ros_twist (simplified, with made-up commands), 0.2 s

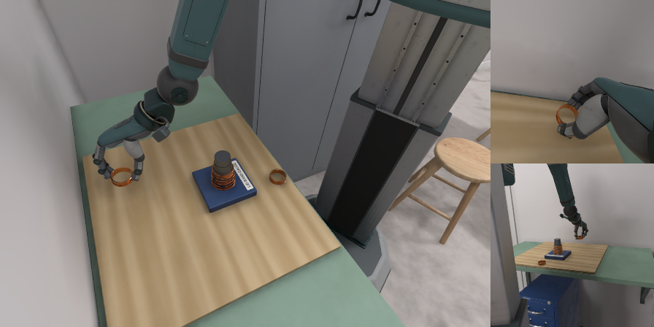R 609 -374 89, 28 7 -96, 58 -81 11, 42, tips 15 18 125, 21 75 125, 4 75 125. Base. Camera 762 80 560, -54 -42 -73, -63 78 2

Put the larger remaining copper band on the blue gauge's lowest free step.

twist: {linear: {x: -0.132, y: 0.119, z: 0.105}, angular: {x: -0.14, y: -0.22, z: -0.01}}
gripper: {position: 0.027}
thumb: {thumb_x: 0.000, thumb_y: 0.000, thumb_z: 0.000}
index: {index_x: 0.000, index_y: 0.000, index_z: 0.000}
middle: {middle_x: 0.000, middle_y: 0.000, middle_z: 0.000}
cmd_vel: {linear: {x: 0.000, y: 0.000}, angular: {z: 0.00}}
